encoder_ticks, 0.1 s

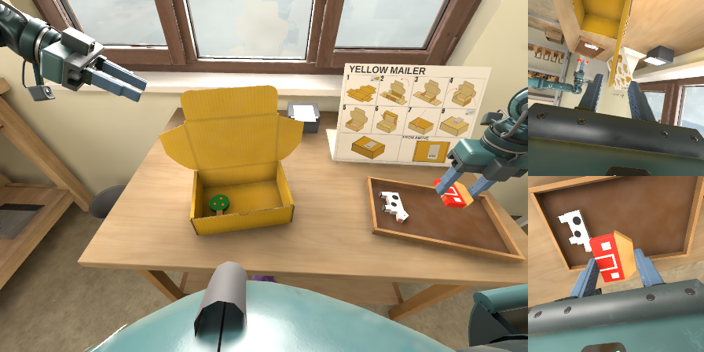R joints 107 92 -107 107 -91 90 -148, 356 -481 890, 0 -1 -100, -30 -95 1, 54. L joints 102 47 -95 69 -33 76 -71, 557 179 1072, 1 -82 -58, 100 1 0, 39. Torso joints 328. Base. Head -8 46. Camera 109 -11 1257, 69 -10 -72, -14 -99 0
3263,3093,827,3265,1012,3067,370,54,3214,2581,972,2829,1677,2917,1244,39,328,0,0,2048,1957,2572

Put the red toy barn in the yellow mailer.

3248,3010,824,3317,1035,3045,466,43,3213,2581,972,2829,1677,2916,1243,39,329,0,0,2048,1957,2572
